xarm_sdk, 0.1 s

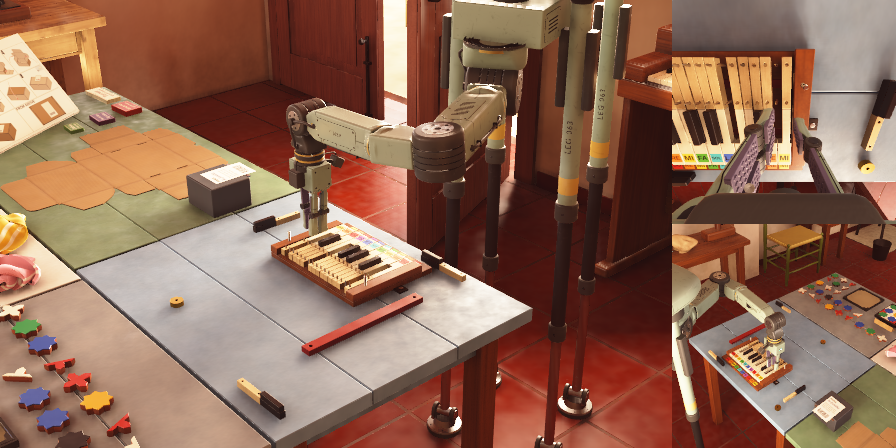R 488 -301 66, 0 0 -100, -35 -94 0, 24. Base. Camera 2043 744 999, -76 -48 -45, -52 85 -3
arm.set_servo_cartesian([487.6, -300.6, 66.2, -180.0, 0.1, -20.5])
arm.set_gripper_position(171)
base.move(0.0, 0.0, 0.0)

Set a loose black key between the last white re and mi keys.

arm.set_servo_cartesian([472.4, -356.6, 66.3, -180.0, 0.0, -21.1])
base.move(-0.3, -0.1, 0.0)
